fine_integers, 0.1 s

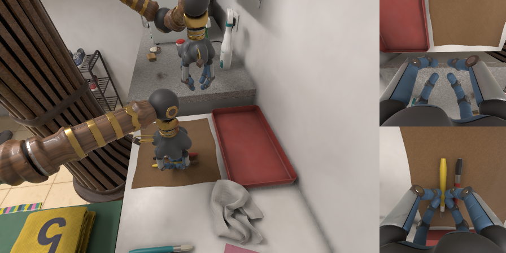R 639 -144 844, 0 0 -100, 36 93 0, 13, tips 0 -17 176, 16 3 176, 3 16 176, -16 -3 176. L 637 138 1010, 0 0 -100, -36 -93 0, 39, tips 0 30 179, 29 0 179, 0 -29 178, -30 0 179. Base. Camera 834 -444 1419, -26 62 -74, 94 33 -5
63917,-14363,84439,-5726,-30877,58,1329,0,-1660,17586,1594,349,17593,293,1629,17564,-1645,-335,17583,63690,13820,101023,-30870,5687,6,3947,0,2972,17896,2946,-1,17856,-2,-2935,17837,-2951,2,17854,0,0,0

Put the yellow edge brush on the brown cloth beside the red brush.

63873,-14384,84222,-5731,-30917,24,22,0,-1334,17423,772,-31,17132,17,919,17178,-915,19,17203,63698,13792,101030,-30863,5711,7,3927,0,2933,17840,2981,-1,17837,-2,-2968,17851,-2984,2,17834,-1,-2,-5
